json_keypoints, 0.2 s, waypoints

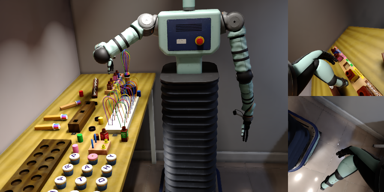R 55 -335 555, -67 24 -70, 64 -27 -72, 81, tips 13 -10 103, 18 89 104, 3 90 105. L 231 536 956, -1 0 -100, -100 2 1, 60, tips 13 -3 105, 18 -75 106, 4 -75 105. Base. Camera -1773 -22 1588, 91 15 -37, 14 -99 -6
{"right": {"points": [135.5, -364.1, 638.7, 22.5, -321.0, 590.8, 87.2, -348.6, 518.9], "thumb": [12.6, -10.4, 103.3], "index": [17.8, 89.0, 104.3], "middle": [3.4, 89.7, 105.3]}, "left": {"points": [231.6, 536.0, 1075.8, 190.8, 537.0, 956.1, 270.7, 535.1, 955.5], "thumb": [12.9, -2.9, 104.5], "index": [18.1, -75.4, 105.6], "middle": [3.7, -75.5, 105.3]}, "base": [0.0, 0.0, 0.000]}

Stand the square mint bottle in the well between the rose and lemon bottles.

{"right": {"points": [135.7, -363.9, 638.7, 22.6, -320.8, 590.9, 87.3, -348.4, 519.0], "middle": [3.4, 89.6, 105.3]}, "left": {"points": [230.4, 536.0, 1091.7, 189.3, 536.7, 971.6, 272.2, 534.7, 971.8], "thumb": [13.0, -1.2, 104.4], "index": [18.1, -76.5, 105.5], "middle": [3.8, -76.7, 105.3]}}
